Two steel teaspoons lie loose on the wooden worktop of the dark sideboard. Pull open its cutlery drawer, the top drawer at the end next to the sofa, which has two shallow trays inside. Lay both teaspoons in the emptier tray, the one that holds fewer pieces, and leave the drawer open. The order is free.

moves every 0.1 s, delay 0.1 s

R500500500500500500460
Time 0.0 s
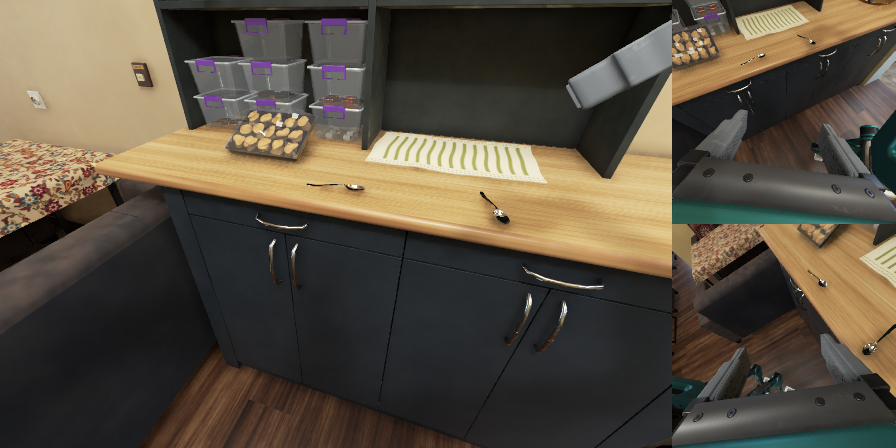C535 R557515330433567532556518581094e624531270 L441513297556562554560514421094e376531228

R496503502501500499460
R491508505502500497460
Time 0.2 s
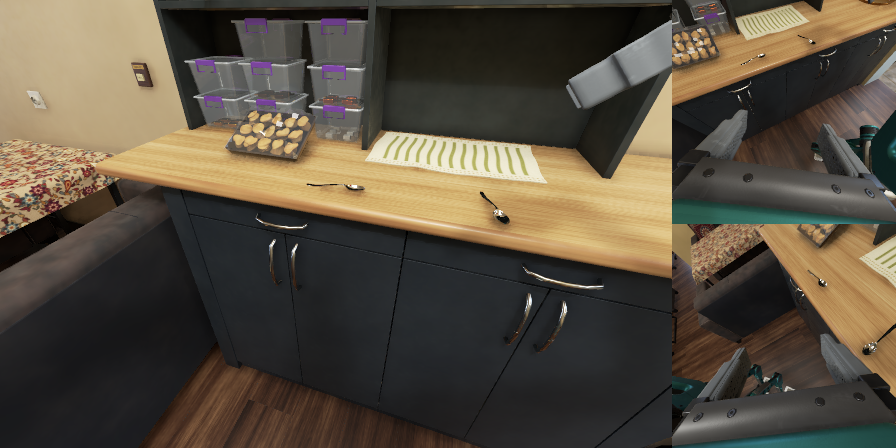C535 R557515330433567532556518581094e624531270 L441513297556562554560514421094e376531228

R482516510503501493460
R473523516505501490460
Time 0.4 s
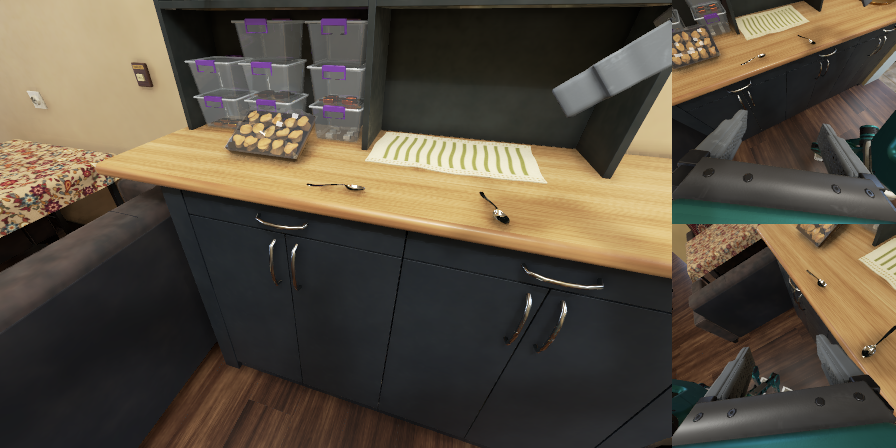C535 R554518332435569534557514581079e624530271 L441513297556562554560514421094e376531228

R466529520506501488462
R464531521507501487500
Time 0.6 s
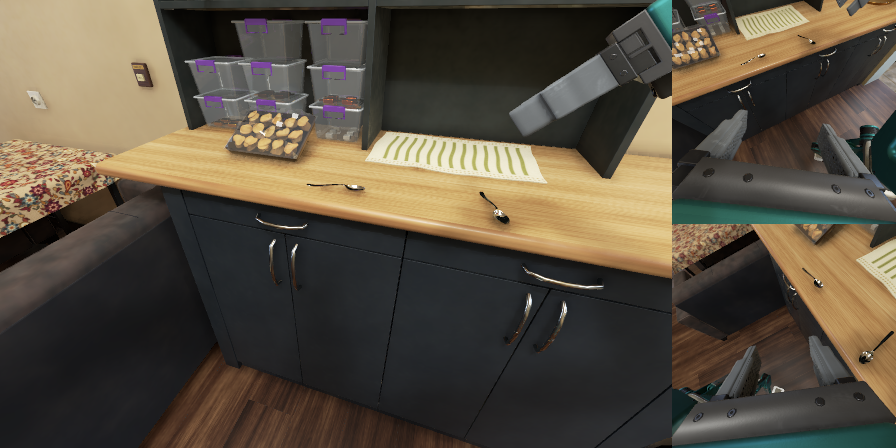C535 R547523336442573537559506581061e623529275 L441513297556562554560514421094e376531228

R463532522508501487500
R463532522508501487500
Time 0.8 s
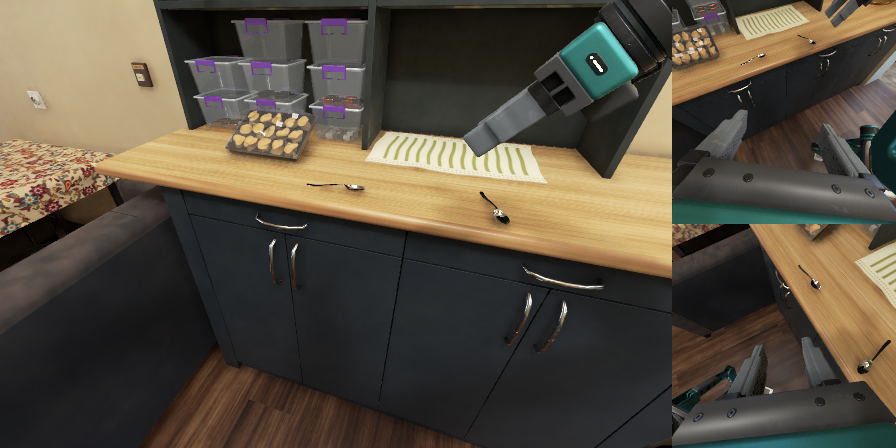C535 R539530340450576541559495581043e621527282 L441513297556563554560514421094e376531228

R463531522507501487500
R463531522507502486500
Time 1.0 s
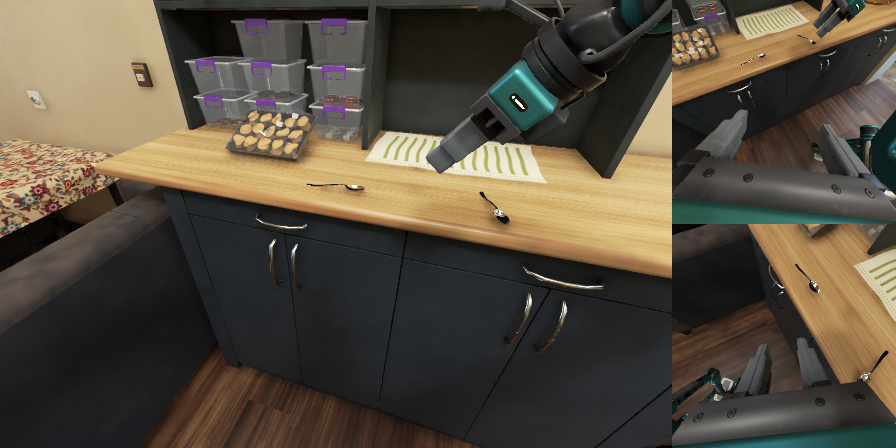C535 R531538345458578546558485580036e617527292 L441513297556563554560514421094e376530228

R463531522508502486500
R463531522508501487500e458509545
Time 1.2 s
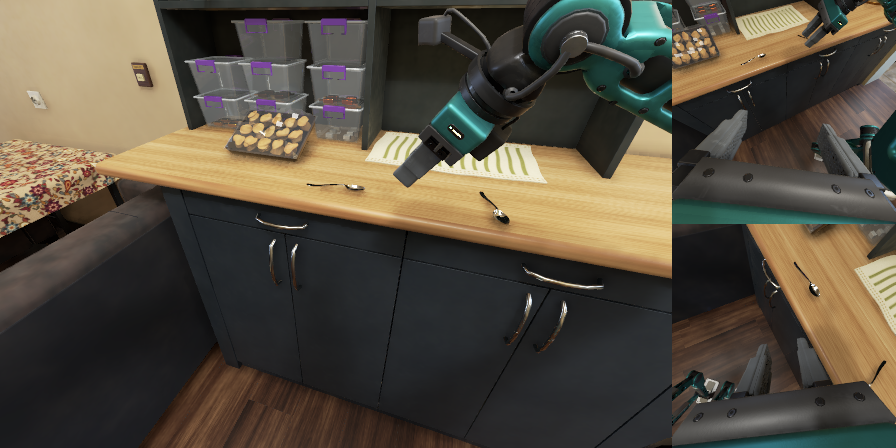C535 R522545350467580551557474578036e609529304 L441513297556563554560514421094e376530227

R463531522508501487500e454509540
R463530522508502486500e449509537
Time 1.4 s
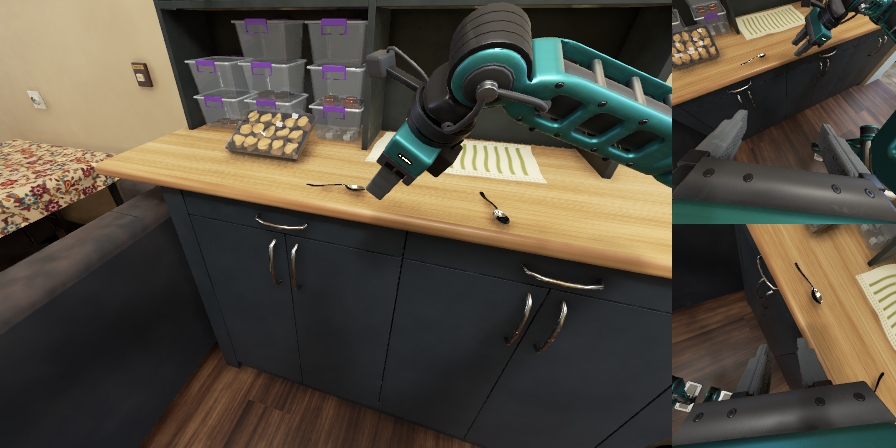C535 R514552355475579555554464576036e600532314 L441513297556563554560514421094e376531227

R463530523507502486500e447511532
R463530523508501486500
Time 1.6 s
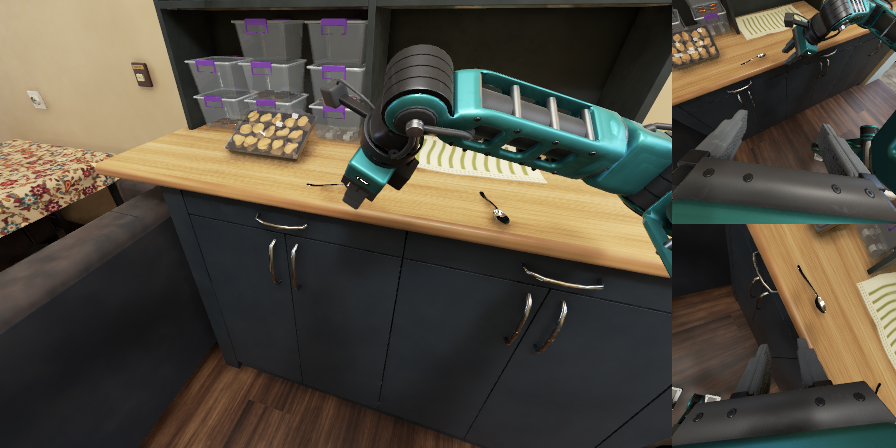C535 R506558359484578560551454573036e589533323 L441513297556563554560514421094e376530227

R464530522508501486500
R463529522508502487500
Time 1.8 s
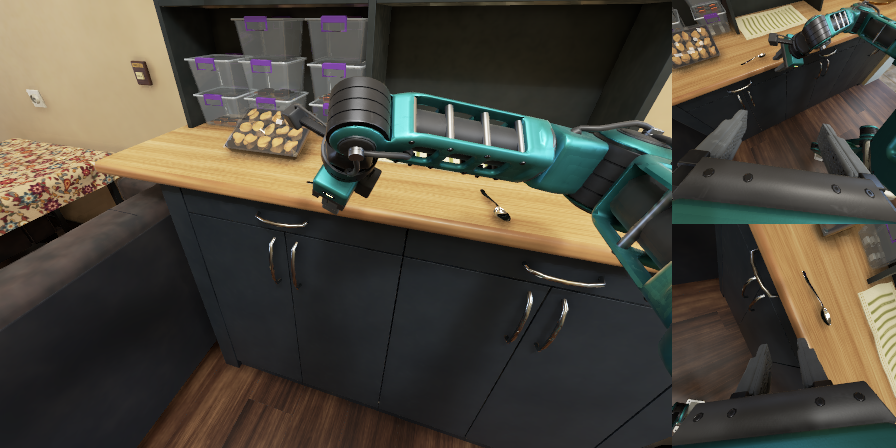C535 R497564364492576565546445570036e577535328 L441512297556563554560514421094e376530228

R463530522508502486500
R463530522507501486500
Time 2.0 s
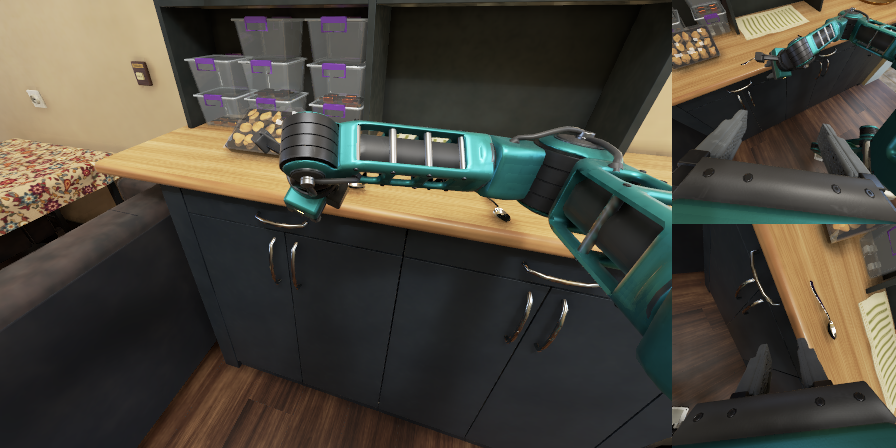C535 R489570369501572569541437566036e565537332 L441512297556563554560514421094e376530228

R463530522507501486500e444499502
R463530522508501486500e440492498
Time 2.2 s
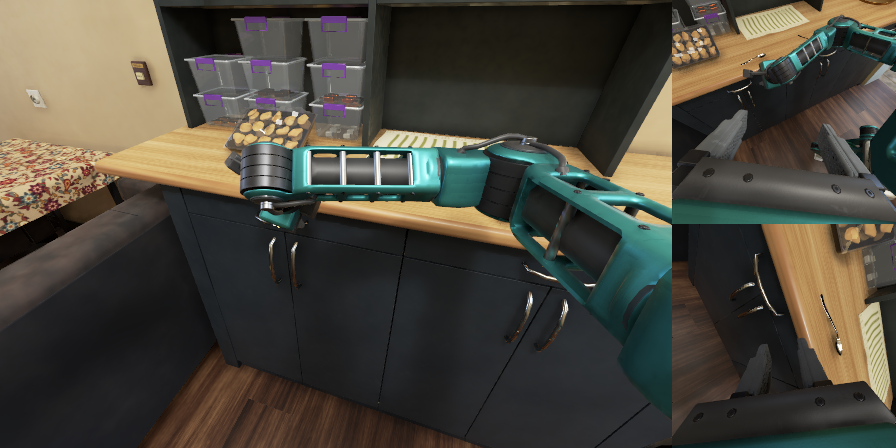C535 R481577374509568572534430562036e553540333 L441512297556563554560514421094e376530228

R464527522508501487500e441498492
R465527521507501488500e439502486
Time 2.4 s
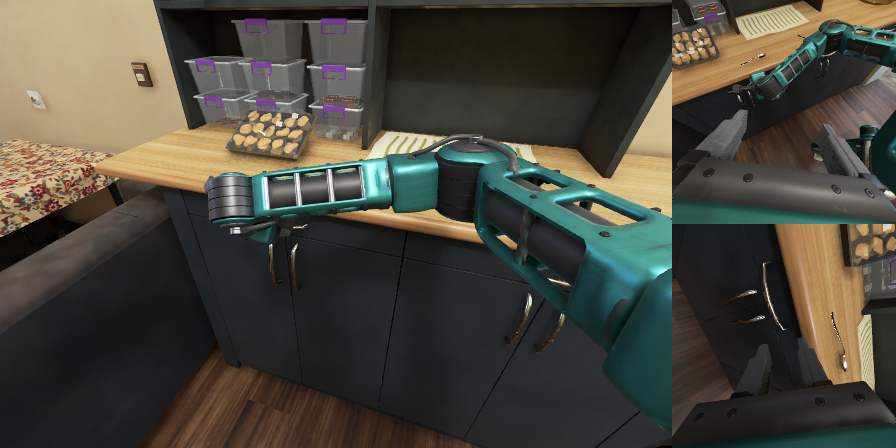C535 R472585378517562577527422557036e539539333 L441513297556563554560514421094e376530228

R472521517506501490500e449503483
R481512512504500493500
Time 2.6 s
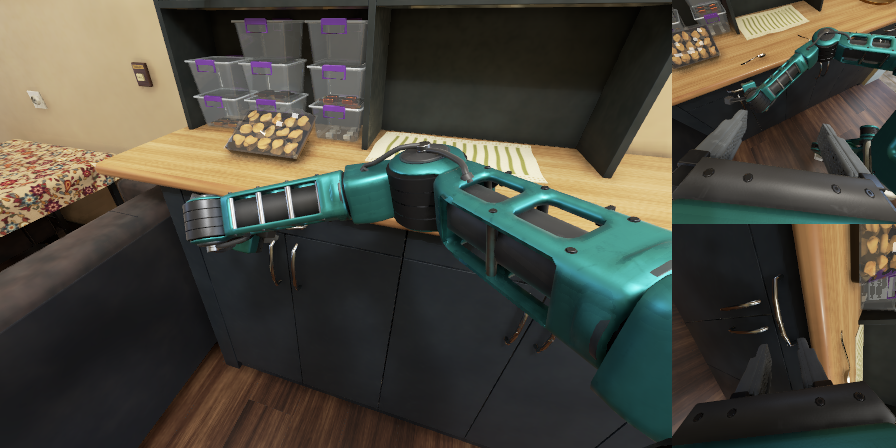C535 R465591382522557579520418553036e525539329 L441513297556563554560514421094e376530228

R490506507502500496500
hold
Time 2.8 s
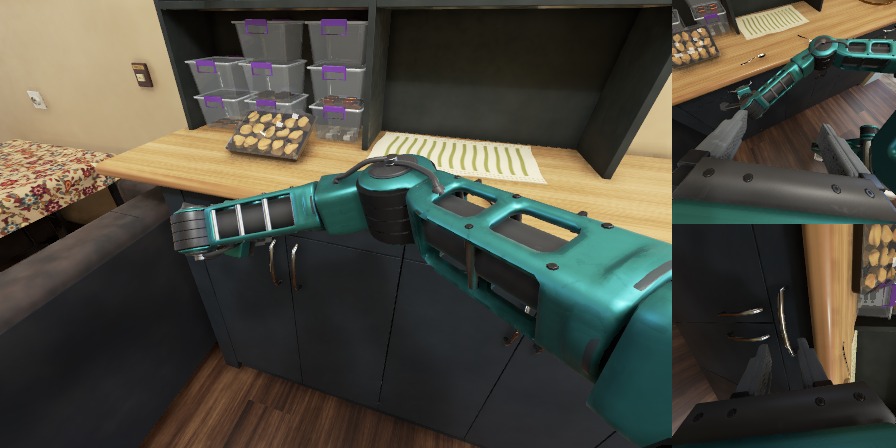C535 R461593384525554581516416551036e517541326 L441513297556562554560514421094e376531228

hold
R501500501
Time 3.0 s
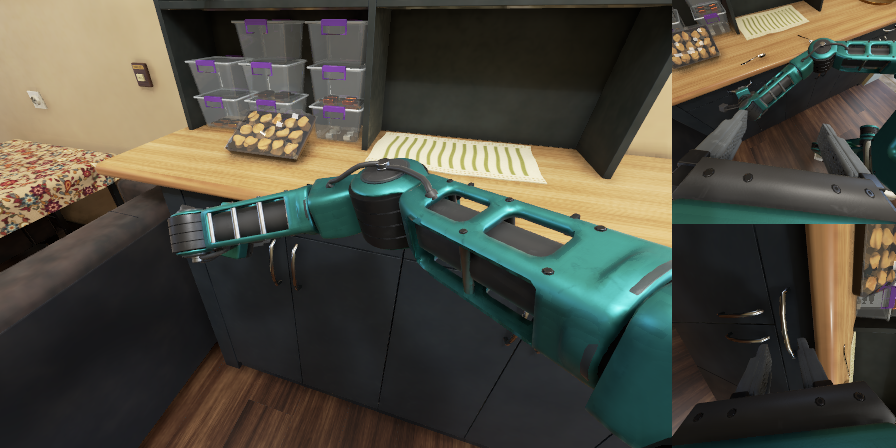C535 R461594385526553581516415551036e515542325 L441513297556562554560514421094e376531227

hold
hold
hold
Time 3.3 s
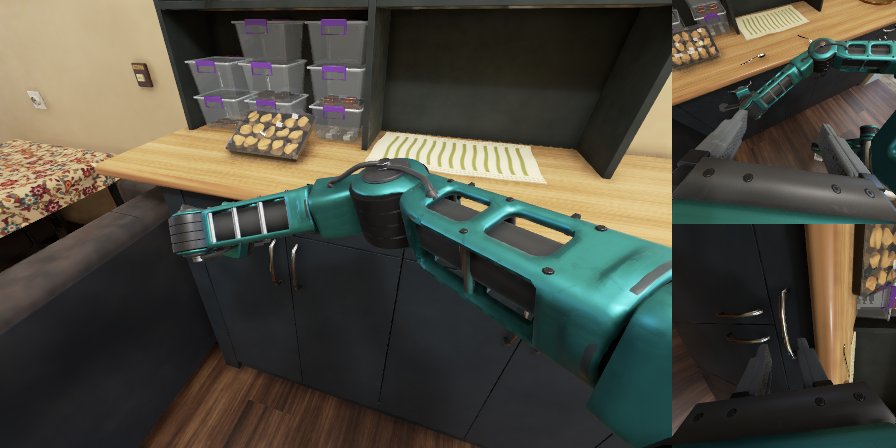C535 R461594385525553581516415551036e515542325 L441513297556562554560514421094e376531227

R501502505
R502506511
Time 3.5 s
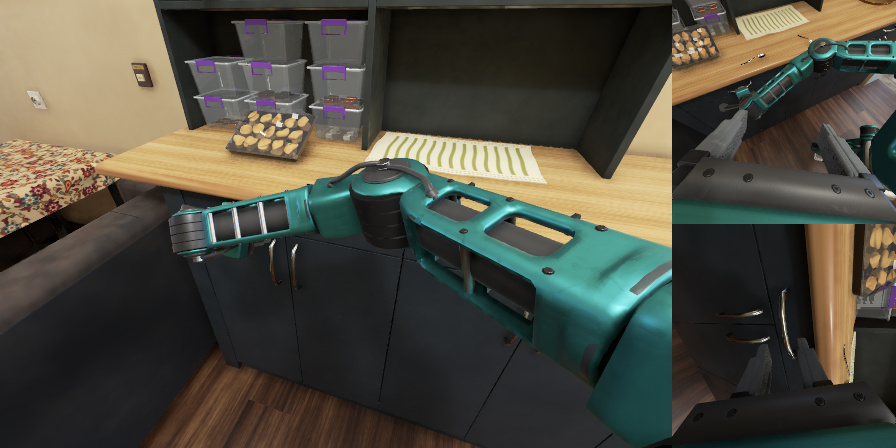C535 R461594385525553581516415551036e515542325 L441513297556562554560514421094e376531227

R504512519
R505515525
